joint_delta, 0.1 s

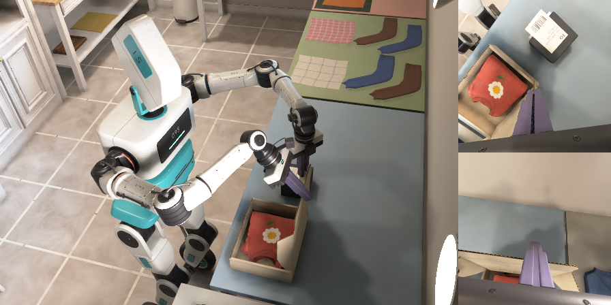R joints 104 18 -87 88 -112 79 64, 620 -17 344, 64 10 -77, 15 -99 0, 0. L joints 101 29 -93 77 -81 94 16, 541 167 241, 0 0 -100, 52 85 0, 2. Torso joints 377. Base. Camera 890 -931 1452, -36 62 -69, 89 44 -7

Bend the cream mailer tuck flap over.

R502504502512501506507501 L500500500500500500500498 B500500500
